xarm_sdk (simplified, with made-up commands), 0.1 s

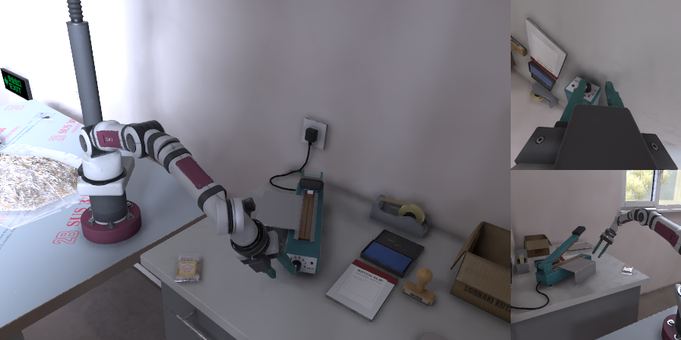R 456 -369 52, 48 32 -82, -88 22 -43, 35. Camera 323 -984 628, 9 88 -47, 100 -8 5
arm.set_servo_cartesian([455.9, -369.4, 51.5, -152.3, 23.0, -92.7])
arm.set_gripper_position(367)

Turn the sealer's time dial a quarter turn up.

arm.set_servo_cartesian([432.8, -382.2, 53.6, -145.8, 27.0, -87.5])
